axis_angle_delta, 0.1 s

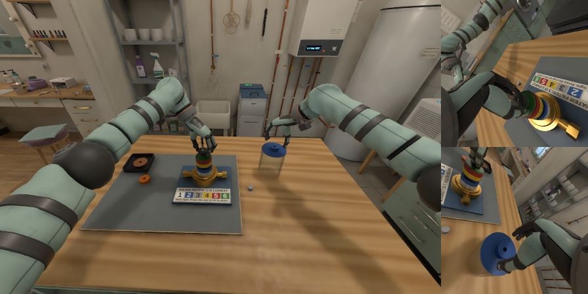R 657 -186 151, 0 0 -100, 71 71 0, 59, tips 13 4 105, 17 75 105, 4 75 105. L 597 72 150, 1 0 -100, 37 93 0, 25, tips 11 -20 105, 18 -58 105, 3 -57 105. Base. Head 1 28. Camera 158 1 488, 81 2 -59, 2 -100 0

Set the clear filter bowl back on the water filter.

right position: -0.1 0.0 -2.1; rotation: 0.93 0.14 -0.34 0.1; gripper: 5.0; thumb: 0.0 0.5 0.0; index: 0.0 -0.4 0.0; middle: 0.0 -0.5 0.0
left position: 0.0 0.1 -0.1; rotation: 0.01 0.01 1.00 10.5; gripper: 2.7; thumb: 0.1 0.1 0.0; index: 0.0 -0.2 0.0; middle: 0.0 -0.2 0.0
base: 0.0 0.0 0.0
